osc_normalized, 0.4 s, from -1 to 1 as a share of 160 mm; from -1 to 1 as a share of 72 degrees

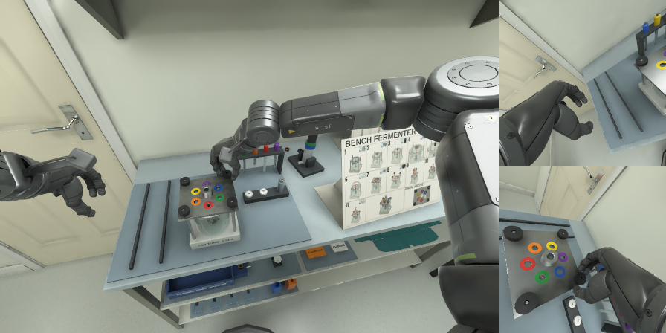R 498 -45 998, 1 -1 -100, 74 67 0, 31, tips 15 24 125, 24 70 125, 6 70 125, -9 40 65, -22 39 58. L 416 253 1056, 0 0 -100, -100 -8 -1, 40, tips 15 -19 124, 24 -74 126, 6 -74 125, -10 -40 66, -21 -39 59. Base. Head -13 41. Camera 89 -17 1403, 71 -16 -68, -22 -98 1

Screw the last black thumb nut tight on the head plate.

[0.004, 0.058, 0.000, 0.000, 0.000, 0.000, 0.35, 0.000, 0.000, 0.000, 0.000, 0.000, 0.000, 0.000, 0.000, 0.000, 0.000, 0.000, 0.000, 0.005, -0.002, 0.015, 0.001, 0.002, -0.001, 0.000, 0.000, 0.000, 0.17, 0.000, 0.000, 0.000, 0.000, 0.000, 0.000, 0.000, 0.000, 0.000, 0.000, 0.000, 0.000, 0.000, 0.000, 0.000, 0.000, 0.000, 0.000, 0.000, 0.000]
